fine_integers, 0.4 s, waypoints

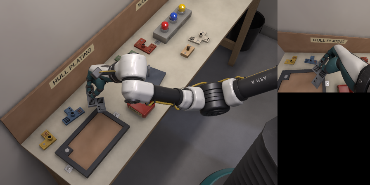R 608 -422 140, 44 13 -89, 27 -96 -1, 3, tips 16 34 124, 16 59 125, 6 45 63, -10 42 56, -22 42 51. Base. Camera 615 156 945, -16 -54 -82, -96 29 0
60842,-42214,14035,-29636,-4003,-7099,349,1568,3365,12429,1568,5928,12539,643,4501,6281,-971,4247,5577,-2196,4181,5088,0,0,0

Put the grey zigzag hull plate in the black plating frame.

60796,-42211,14084,-29631,-4000,-7113,37,1705,4361,12130,1702,5016,12231,635,4516,6320,-988,4196,5626,-2131,4104,5159,6352,2457,-115
